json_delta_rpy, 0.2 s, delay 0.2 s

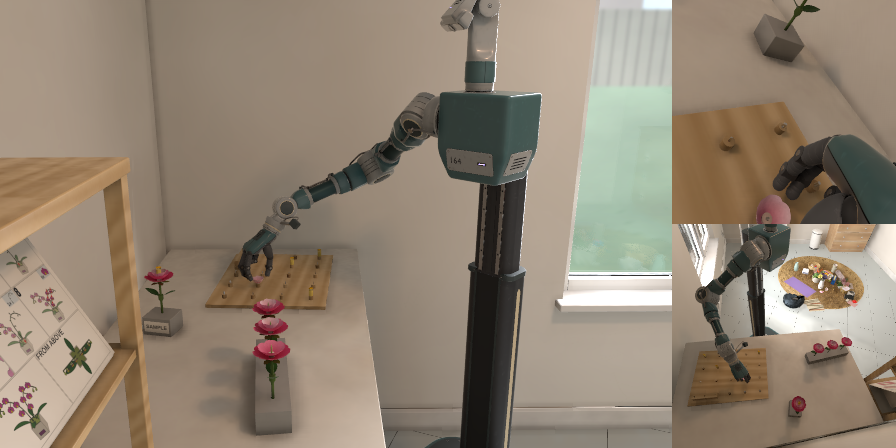R 330 -574 54, 1 1 -100, 98 -20 1, 44, tips 15 17 125, 24 76 126, 7 76 125, -10 40 66, -21 39 60. Base. Camera 1376 856 727, -67 -69 -28, -72 69 0

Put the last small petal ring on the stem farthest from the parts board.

{"arm": {"position": {"x": 0.1, "y": 0.0, "z": -0.4}, "grip": 0.45, "thumb": {"thumb_x": 0.0, "thumb_y": 2.0, "thumb_z": 0.0}, "index": {"index_x": -0.5, "index_y": -1.2, "index_z": 0.0}, "middle": {"middle_x": 0.0, "middle_y": -1.5, "middle_z": 0.0}}}
